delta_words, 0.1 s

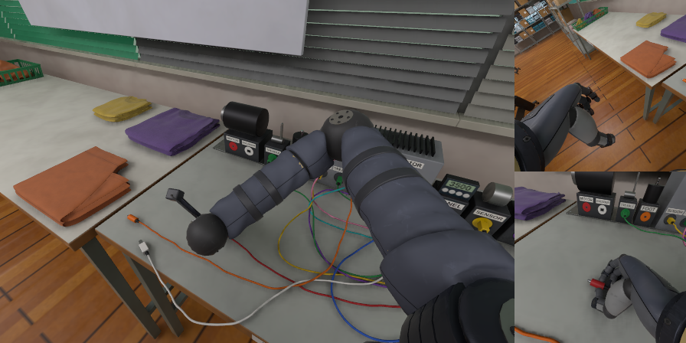R -125 505 410, -43 86 29, 56 0 83, 4, tips 18 32 107, 19 59 109, 6 43 74, -10 40 66, -21 39 59. L -522 211 42, 16 97 20, 78 1 -63, 51, tips 15 -2 124, 15 -92 125, 6 -43 74, -10 -40 66, -21 -39 59. Base. Head -31 38. Camera 1302, 0 61 79, 100 0 0

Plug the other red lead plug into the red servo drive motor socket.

R right 0 close 4t501511494i502489493m500500497r500500497l500500498 L right 0 open 1t501500500i500500500m500500500r500500500l500500500 B500500500
